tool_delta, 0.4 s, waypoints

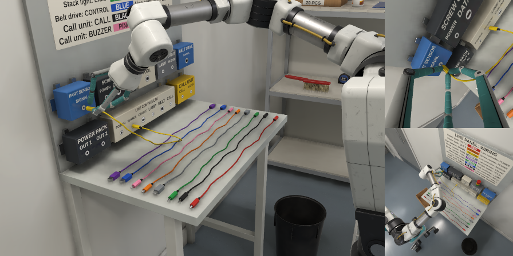R -283 380 1003, -63 68 37, 59 73 -34, 13, tips 0 -24 199, 7 2 197, -7 2 197. Base. Camera 584, -2 41 91, 100 4 0

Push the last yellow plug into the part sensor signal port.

R501494504500500500487i490500497m511498497 B500500500
